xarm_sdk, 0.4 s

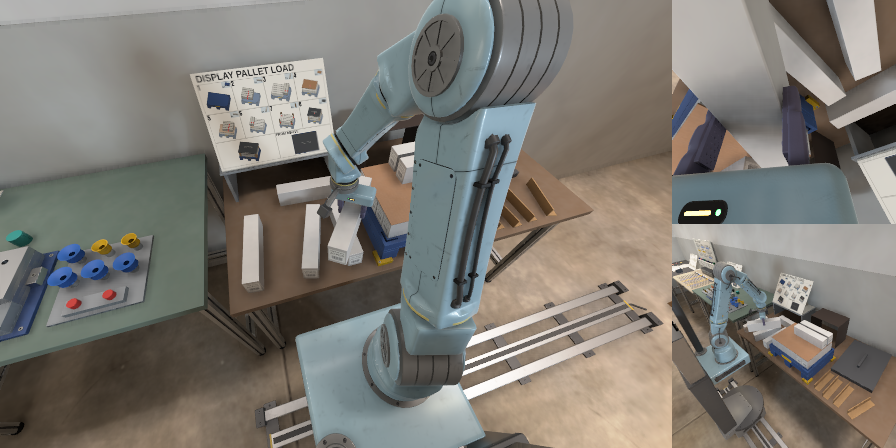R 431 16 246, 0 1 -100, 57 82 1, 49. Base. Camera 11 163 771, 57 -17 -80, -29 -96 0
arm.set_servo_cartesian([430.8, 16.3, 245.9, 179.6, 0.0, 145.5])
arm.set_gripper_position(573)
base.move(0.0, 0.0, 0.0)

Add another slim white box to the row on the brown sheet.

arm.set_servo_cartesian([426.3, -97.4, 280.4, 179.5, -0.3, 128.6])
arm.set_gripper_position(480)
base.move(0.0, 0.1, 0.0)
